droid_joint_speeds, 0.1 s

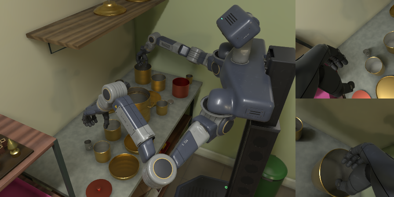R joints 50 77 -59 36 57 -66 0, 631 -544 135, -10 4 -99, 94 -34 -11, 38, tips 15 20 124, 21 73 125, 4 73 126, -12 74 122, -28 76 109. L joints 58 85 -61 94 75 -84 17, 539 268 289, 0 0 -100, -97 24 0, 43, tips 15 -18 124, 21 -75 125, 4 -76 125, -12 -76 122, -28 -78 110. Torso joints 523. Base. Camera 101 940 970, 26 -77 -58, -95 -31 -1

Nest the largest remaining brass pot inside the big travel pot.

[-0.05, -0.23, 0.01, -0.12, -0.09, 0.26, -0.07, 0.60, 0.000, 0.000, 0.000, 0.000, 0.000, 0.000, 0.000, 0.000, 0.000, 0.000, 0.000, 0.000, 0.000, 0.000, 0.000, 0.00, 0.00, 0.00, 0.01, 0.00, 0.00, 0.00, 0.55, 0.000, 0.000, 0.000, 0.000, 0.000, 0.000, 0.000, 0.000, 0.000, 0.000, 0.000, 0.000, 0.000, 0.000, 0.000, 0.001, 0.000, 0.000, 0.00]
